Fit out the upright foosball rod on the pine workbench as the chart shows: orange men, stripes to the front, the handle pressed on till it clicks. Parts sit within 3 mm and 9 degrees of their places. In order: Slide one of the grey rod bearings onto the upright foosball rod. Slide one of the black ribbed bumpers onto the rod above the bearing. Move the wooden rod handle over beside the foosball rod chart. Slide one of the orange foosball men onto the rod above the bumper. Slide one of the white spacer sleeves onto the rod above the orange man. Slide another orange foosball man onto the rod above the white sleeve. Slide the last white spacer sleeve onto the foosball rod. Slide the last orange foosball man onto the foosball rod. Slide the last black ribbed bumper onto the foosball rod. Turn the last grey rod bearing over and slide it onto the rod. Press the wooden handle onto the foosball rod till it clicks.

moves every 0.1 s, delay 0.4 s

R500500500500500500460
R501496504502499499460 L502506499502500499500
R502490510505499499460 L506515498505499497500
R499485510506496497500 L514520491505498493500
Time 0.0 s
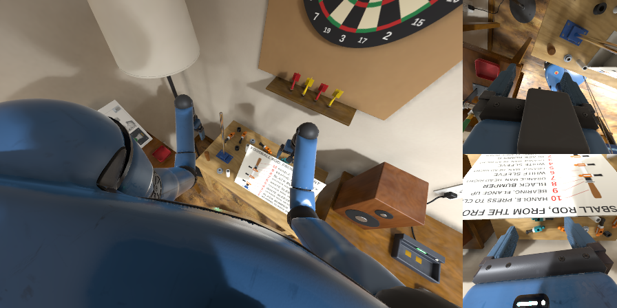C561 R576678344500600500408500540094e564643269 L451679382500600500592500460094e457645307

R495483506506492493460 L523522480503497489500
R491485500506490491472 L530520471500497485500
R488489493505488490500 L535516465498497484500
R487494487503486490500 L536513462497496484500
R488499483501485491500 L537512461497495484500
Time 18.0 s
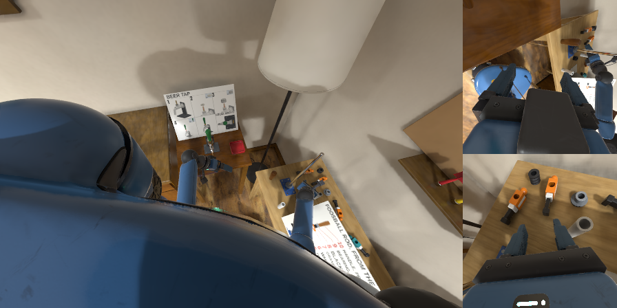C561 R623732328551571549570500428053e562652236 L493699339562578509577441476094e460651253

R515468495501512493500
R513471489502514493500
R510477485502515494500
R506486482502516496500
R503495481502517497500
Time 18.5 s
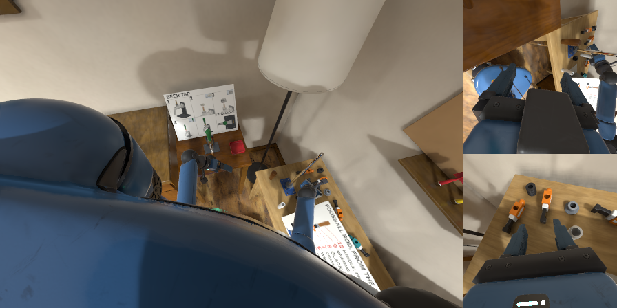C561 R628722328560566544562496421053e561653234 L493699339562578509577441476094e460651253

R500504482501517497500
R498509484500517497500
R496512486499517496500
R493513487499516494500
R488513484499515493500
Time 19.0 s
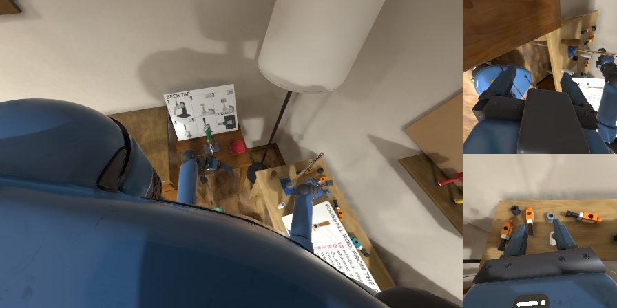C561 R632714319576559526535495406053e561653234 L493699339562578509577441476094e460651253

R481514481499515494500
R471516481500515498500
R464519486502512502500
R464519499504508507500
R469517510505504510500
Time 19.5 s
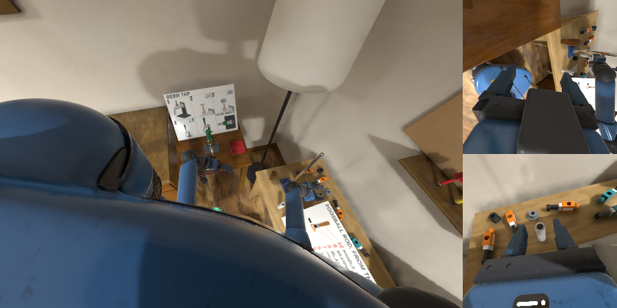C561 R627721310586551500504492400053e561651243 L493699339562578509577441476094e460651253

R479513516505501509500
R489509514504500507500
R496504508
R499501502
hold
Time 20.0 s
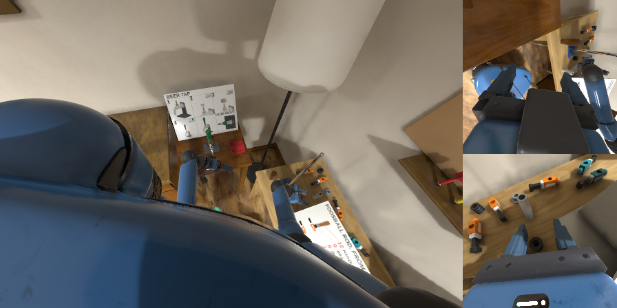C561 R611729308582556489489497401053e559650248 L493699339562578509577441476094e460651253

hold
R502506500
R505513500
R506514501
R505513500
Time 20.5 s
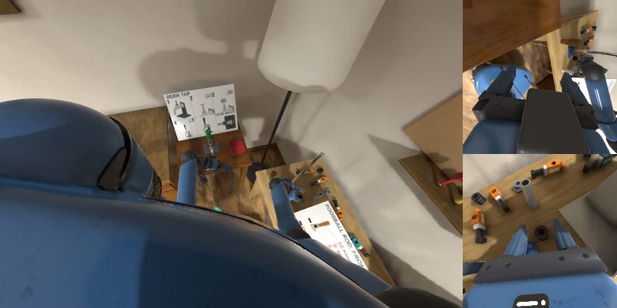C561 R608732311578561491489500401053e559650251 L493699339562578509577441476094e460651253

R504512500
R504510499500500500460
R503508499500500500460
R502506500500500500460
R501503500
